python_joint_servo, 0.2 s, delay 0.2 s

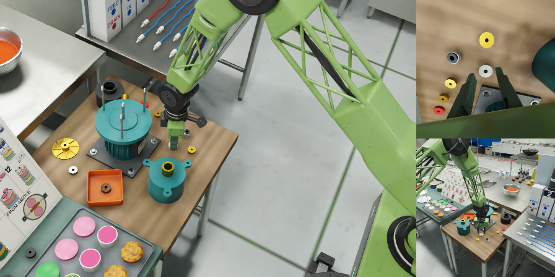R joints 7 53 112 -1 15 -36, 793 -85 27, -1 0 -100, -50 86 0, 40. Torso joints 681. Base. Camera 417 723 1190, 19 -59 -78, -88 -45 12
arm.servo_j([0.115, 0.922, 1.962, -0.013, 0.264, -0.627])
arm.gripper.move(0.040)
torso.move(0.681)
base.move(0.000, 0.000, 0.000)

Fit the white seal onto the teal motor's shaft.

arm.servo_j([0.115, 0.944, 1.960, -0.015, 0.244, -0.625])
